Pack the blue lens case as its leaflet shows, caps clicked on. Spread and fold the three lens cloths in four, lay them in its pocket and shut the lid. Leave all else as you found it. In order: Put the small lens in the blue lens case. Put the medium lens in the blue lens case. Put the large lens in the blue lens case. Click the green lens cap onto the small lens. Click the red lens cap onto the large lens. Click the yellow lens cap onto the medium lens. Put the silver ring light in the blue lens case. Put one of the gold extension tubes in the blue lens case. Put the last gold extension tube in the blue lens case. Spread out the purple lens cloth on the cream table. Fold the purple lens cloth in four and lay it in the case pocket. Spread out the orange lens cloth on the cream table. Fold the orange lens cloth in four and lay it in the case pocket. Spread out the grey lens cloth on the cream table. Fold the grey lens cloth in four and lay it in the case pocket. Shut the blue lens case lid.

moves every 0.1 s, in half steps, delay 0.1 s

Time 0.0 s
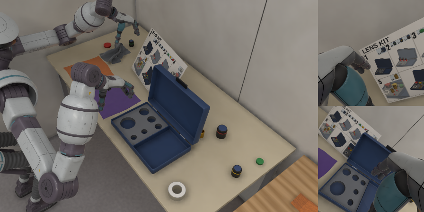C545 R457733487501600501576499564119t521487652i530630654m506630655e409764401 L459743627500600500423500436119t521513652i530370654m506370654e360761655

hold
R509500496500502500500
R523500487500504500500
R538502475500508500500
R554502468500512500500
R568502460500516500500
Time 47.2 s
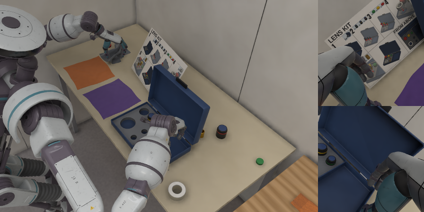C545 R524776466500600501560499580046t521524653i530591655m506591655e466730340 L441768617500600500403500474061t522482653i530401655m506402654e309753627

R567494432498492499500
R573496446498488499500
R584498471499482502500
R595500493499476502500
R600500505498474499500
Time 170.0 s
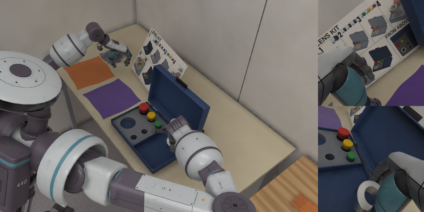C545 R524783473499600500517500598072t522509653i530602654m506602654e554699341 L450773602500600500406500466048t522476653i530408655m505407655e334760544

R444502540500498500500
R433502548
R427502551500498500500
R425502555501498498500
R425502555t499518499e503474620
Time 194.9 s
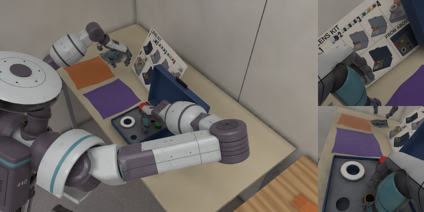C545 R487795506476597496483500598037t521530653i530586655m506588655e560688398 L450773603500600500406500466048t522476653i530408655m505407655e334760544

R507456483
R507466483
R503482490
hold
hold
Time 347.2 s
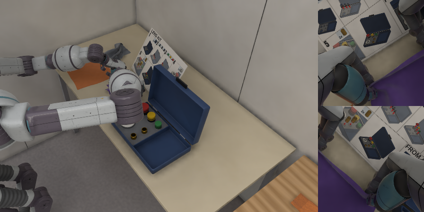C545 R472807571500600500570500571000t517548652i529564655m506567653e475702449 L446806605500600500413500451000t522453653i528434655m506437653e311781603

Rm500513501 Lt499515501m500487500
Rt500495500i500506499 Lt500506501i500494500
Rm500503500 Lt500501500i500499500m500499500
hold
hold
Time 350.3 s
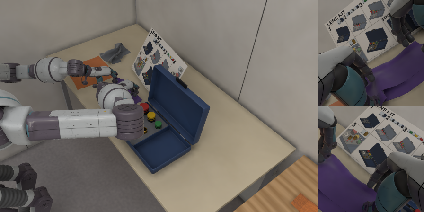C545 R464804567520595523564469571034t521531653i530585654m506585654e476711437 L433804593527595515418531452034t521469653i530415654m506415654e287790598

L497510501
hold
hold
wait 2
L500502500
L500504500
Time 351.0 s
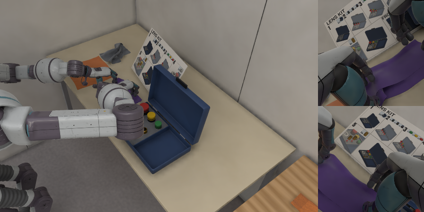C545 R464804567520595523564469571034t521531653i530585654m506585654e476711437 L433806594527595515418531452034t521469653i530415654m506415654e286791598

hold
L500504500
hold
L499504502
L494502506t500501501
L492502511
L491504513
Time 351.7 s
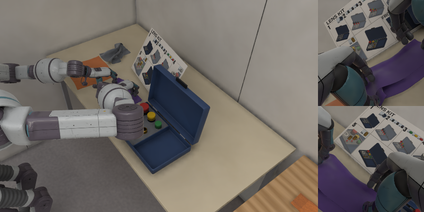C545 R464804567520595523564469571034t521531653i530585654m506585654e476711437 L432806594527595515418531452033t522468653i530415654m506415654e286791598

L491504513
L489504512
L492502511t498503500
L492502511
L492502511t498504500
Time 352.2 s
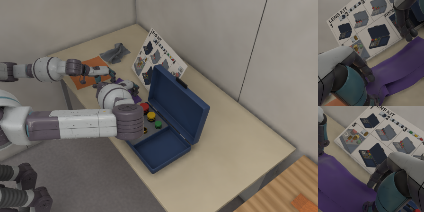C545 R464804567520595523564469571034t521531653i530585654m506585654e476711437 L430806597527595515418531452032t522467653i530415654m506415654e282789599

L491502513
L491502513
L489504512t498503500
L490504510
L492504511t498503501
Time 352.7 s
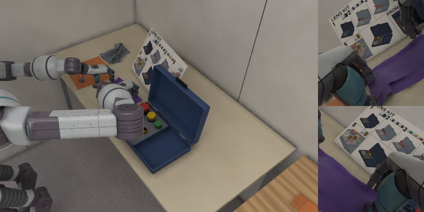C545 R464804567520595523564469571034t521531653i530585654m506585654e476711437 L427806600527595515418531452034t522469653i530415654m506415654e279788600

L492502510
hold
L499504502
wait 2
L500500500
R500502500 L500494500
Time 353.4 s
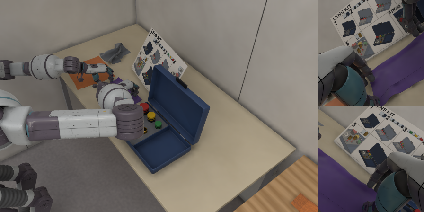C545 R464804567520595523564469571034t521531653i530585654m506585654e476711437 L426806601527595515418531452035t521470654i530415654m506415654e278787600

R499502497 L502486501t499501500
R498502495 L506482501t500499499
R498502495 L514486499t501498499
R498504495 L523492499
R500504496 L529498502t501499500
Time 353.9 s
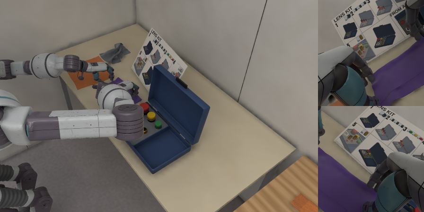C545 R463804566520595523564469571034t521531653i530585654m506585654e476711437 L427803601527595515418531452035t520470653i530415654m506415654e280787601

R499504497 L529502502
R497504496 L522506501
L514508499
R499502497 L505510498
L500510500
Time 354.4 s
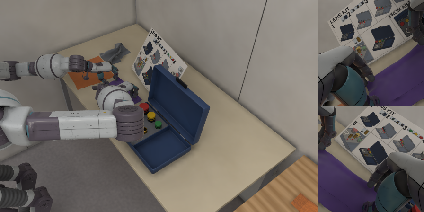C545 R463805565520595523564469571034t521531653i530585654m506585654e476712436 L434804602527595515418531452034t521469653i530415654m506415654e286788600

hold
L500502500
hold
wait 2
L500502500
R500502500
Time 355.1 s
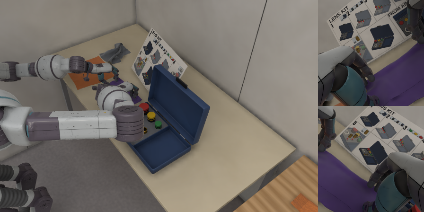C545 R463805565520595523564469571034t521531653i530585654m506585654e476712436 L434805601527595515418531452034t521469653i530415654m506415654e286789599

L500502500
L500502500
R500502500 L500502500
R498502499 L500502500
R496502498 L496502498
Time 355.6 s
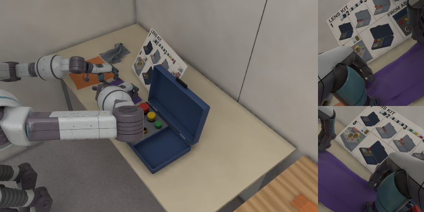C545 R463806565520595523564469571034t521531653i530585654m506585654e476712436 L434806601527595515418531452034t521469653i530415654m506415654e286789599

R494502494 L494504494
R492502493 L492502493
R492502493 L492502493
R492502493 L492502493
R491504495 L494502494
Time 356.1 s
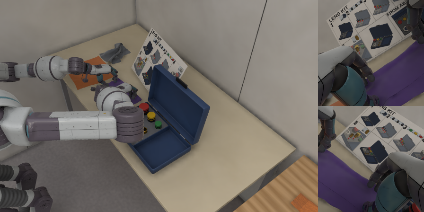C545 R461806563520595523564469571034t521531653i530585654m506585654e476713436 L432806600527595515418531452033t521468653i530415654m506415654e284789599

R491504495 L494502494
R489502494 L492502493
R490502492 L492502493t500502500
R492502493 L494502494t500503501
hold
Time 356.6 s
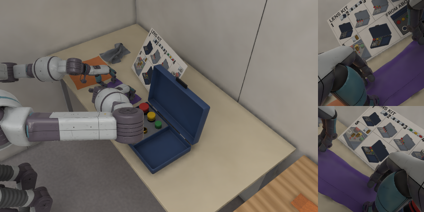C545 R459807562520595523563469571034t521531653i530585654m506585654e476713435 L430806599527595515418531452033t521468653i530415654m506415654e283790598

L498502499
hold
Lt500503500
R500498500t500498500i500502500m500502500 L500502500t500505500i500498500m500498500
R500490500t500494500i500506500m500506500 L502492501t500510500i500495500m500495500
R498480499t500491500i500509500m500509500 L504480502t500514500i500492500m500492500
R496472498498496499500t500489500i500511500m500510500 L507472504500504500500t500513500i500490500m500490500
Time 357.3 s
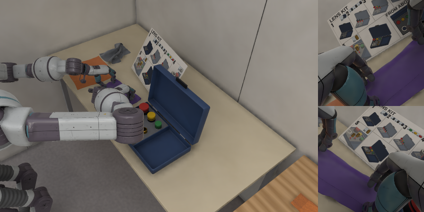C545 R458806561520595523564469571038t521529653i530587654m506588654e476713435 L430806598527595515418531452039t521472653i530413654m506413654e282790599

R497470496497492501500t500489500i500510500m500510500 L508470507501508503500t500509500i500489500m500489500
R497476496495486502500i500507500 L509476509500512504500m500492500
R497484496494480503500 L511486508499518506500
R496490498494478503500 L513490509498522508500
R498490499494478503500 L512492511498522508500
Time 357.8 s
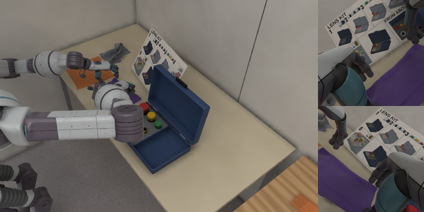C545 R458800560518596522558471577064t521516653i530600654m506600654e476706431 L432800600526596514414529458065t521485653i530400654m506400654e285784603

R497492496491478504500 L512492511499522506500
R497490496491478504500 L512490511497522505500
R497490496494478503500 L512492511497522505500
R497490496494478503500 L512492511498522508500
R497492496493478505500 L513492509498524508500
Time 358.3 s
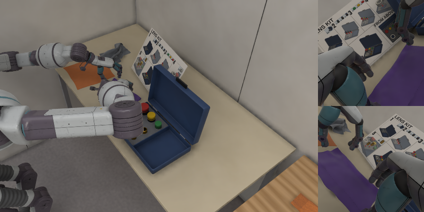C545 R456797560511598518539479590066t521515653i530601654m506601654e476697428 L435797602521598507405522479066t521486653i530399654m506399654e288776609

R496492498493478505500 L513492509499522506500
R496492498491476504500 L511494508499522506500
R496490498491476504500 L513492509496522507500
R497490496492478502500 L512490511496522507500e525472516
R497492496492478502500e486446522 L513492509498522508500e526474514
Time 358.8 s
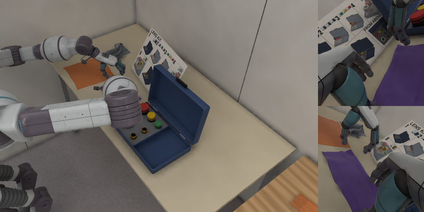C545 R455795559505599513519486597066t521515653i530601654m506601654e474684431 L439795604515599503401515500066t521486653i530399654m506399654e293770613

R495492497493478505500e484446530 L513492509499522506500
R496492498493478505500e479438539 L513492509499522506500
R495496502494478503500e476438548 L512494507499522506500
R492498507495480502500e481460542 L511496504499520506500
R490500510496480500500e493486526 L512498500499520506500
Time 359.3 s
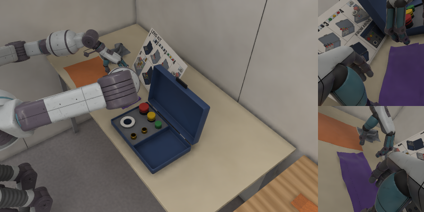C545 R454793558500600508499492600066t521515653i530601654m506601654e469670439 L442794606509600499403509521066t521486653i530399654m506399654e301764616

R488504509496480498500e501508514 L513500493500520504500
R489502512498478499500e512534500 L515500490501520503500
R484504512498476499500e524568477 L516502488500522504500
R485502515498476499500e528586470 L514502487500522504500
R486504513498476499500e523586478 L515506485500522504500
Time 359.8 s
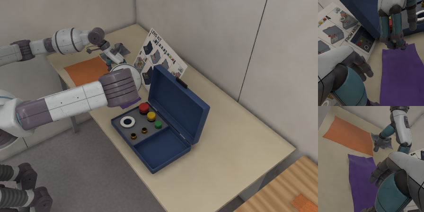C545 R451793561501600505479495598066t521515653i530601654m506601654e471675441 L445793605505600498408505540066t521486653i530399654m506399654e309762615

R488500514498476499500 L514502487501524503500
R485502515498476499500 L515504485501524503500
R487502516500476500500 L514502487500522504500
R487504516498476499500 L515504485500522504500
R488504514498476499500 L517502486501522503500
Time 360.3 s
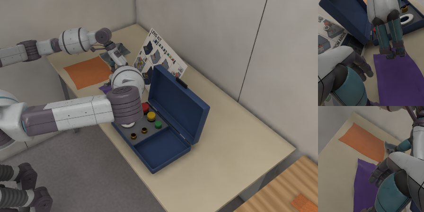C545 R448794565501600504460497592066t521515653i530601654m506601654e475692439 L448794601502600498418503557066t521486653i530399654m506399654e319761613

R485502515498476499500 L515504485499524502500
R486506517498478499500 L515506485500522504500
R482508524498482499500 L519510478500518504500
R478516527498488499500 L522514473501510503500
R477518529e496520532 L522518469500504500500
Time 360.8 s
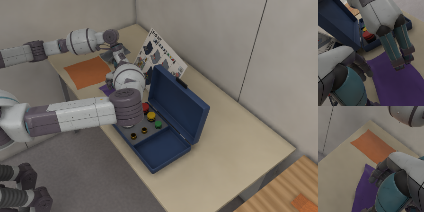C545 R443796570502600502440500580066t521515653i530601654m506601654e475700446 L453796596498600498432500574066t521486653i530399654m506399654e330760610

R480518528e498536520 L520516472500502500500
R483512523e500548513 L514514478
R491508513e501540503 L509508487
R497504505 L504504493
R499500502503500499500
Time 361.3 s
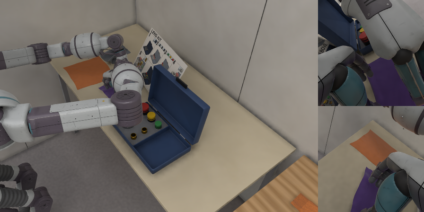C545 R439799576502600501438500579066t521515653i530601654m506601654e474709451 L457800590497600498434500575066t521486653i530399654m506399654e334762607

hold
hold
hold
R504510500 L498510499
R507520499 L496520498
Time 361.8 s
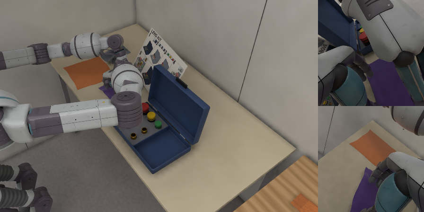C545 R438799576503600503438500579066t521515653i530601654m506601654e474709451 L457800590497600498434500575066t521486653i530399654m506399654e334762607

R507526499e499524502 L496524495
R506524501e499526502 L496522495
R507524499e499524502 L494522494
R505524498e499522502 L493522496
R504514500500500500500 L496512498
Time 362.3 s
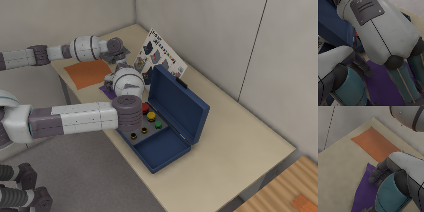C545 R440806576502600502438500579066t521515653i530601654m506601654e474715451 L456805588497600498434500575066t521486653i530399654m506399654e333764606

hold
hold
hold
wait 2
R500502500 L500504500
R500506500 L500508500
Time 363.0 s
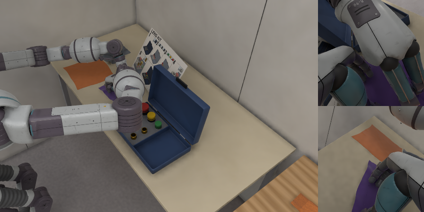C545 R441808576502600502438500579066t521515653i530601654m506601654e474716451 L456807588497600498434500575066t521486653i530399654m506399654e332765606

R500508500 L500510500
R500508500 L500510500
R502508501 L500512500
R502508501 L499514502m500499501
R502510501 Lt500499500
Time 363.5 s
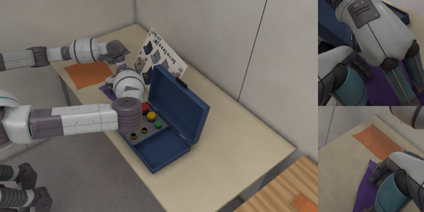C545 R441809576502600502438500579065t521515653i530601654m506601654e474717451 L456808588498600498434500575066t521486653i530399654m506399654e332766606

L499512502
hold
Rm500501501 Lm500499501
Lt501499500
Ri500501501
Rm499502501 Lm501498501
R500510500500500500500 Lm501498502
R500510500
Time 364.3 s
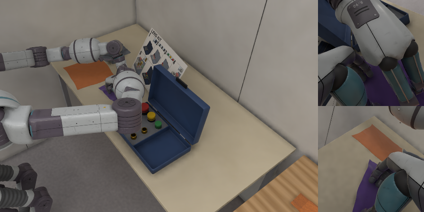C545 R441809576502600503438499579066t521515653i530600655m506601655e474718451 L456808588498600498434500575066t521486653i530399654m506399654e332766606

Lt501499500m500498502
hold
Ri500502500
hold
Rt501500501m500502500 Lt500499500
hold
Lm500497501
Rt501500500i501502499
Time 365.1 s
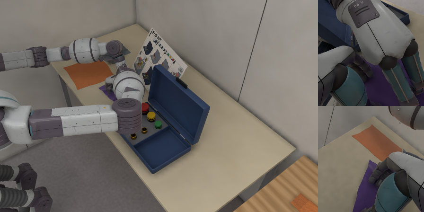C545 R441809576502600504438498579066t521515654i530601655m505602655e474718451 L456808588499600497434501575066t522485653i530399654m506399655e332766606

Rm500501500
Rt501501500i500499500m500499500 Lt500497500i500502500m500501500
Rt500505500i500494500m500495500 L500512500t500494500i500505500m500505500
Rt500508500i500490500m500491500 L500512500499500502500t500491500i500509500m500509500
Rt500512500i500488500m500489500 Lt500489500i500510500m500511500
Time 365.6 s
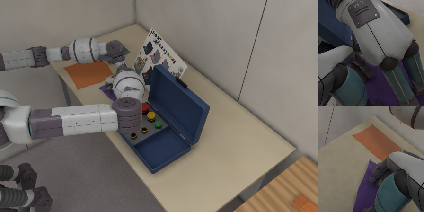C545 R441809576502600503438499579063t521516654i530599654m506599654e474717451 L456808588498600498434501575060t522482653i530403654m506401654e332766606

Rt501511500i500488500m500489500 Lt500489500i500511500m500511500
R502508501t501511500i500489500m500489500 Lt500490500i500510500m500511500
Rt501511500i500496500m500495500 Lt500490500i500504500m500504500
R500510500t500505499i500496500m500496500 Lt500497500i500503500m500504500
R500510500t500506499 Lt500496500i500502500
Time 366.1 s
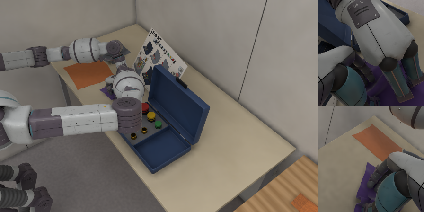C545 R441809576503600503438499579036t521528654i530585654m506584654e474717451 L456808588498600498434500575035t521471653i530416654m506416654e332766606

Rt501507498i500497499m500498499 Lt500495499i500503500m500501500
Rt502519496i500490497m500494498 Lt502481495i500511497m500505498
Rt503528492i499483495m501491497 Lt503470491i499518494m500509497
Lt502478494i499514496
Rt501510497i500493499m500495499 Lt500493498i500505499m500503500
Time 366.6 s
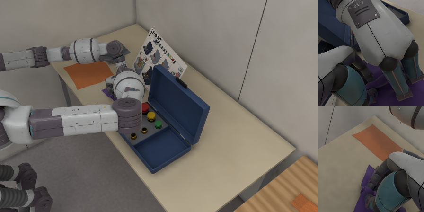C545 R441810576502600503438499579002t523551648i529571651m506576652e474718451 L456809588498600497434501575003t523450648i529429651m506424651e332766606

Rt500499501i500499501m500499501 Lt499502502i500501501m500500502
Rt500495502i500501501 Lt499504502i500499501
Rt499494502i500502501m500500501 Lt499506502i500499501
Rt499494503i500503502m500500501 Lt499505502
Rt499494502i500504502m500501501 Lt499505502i500498502m500499502
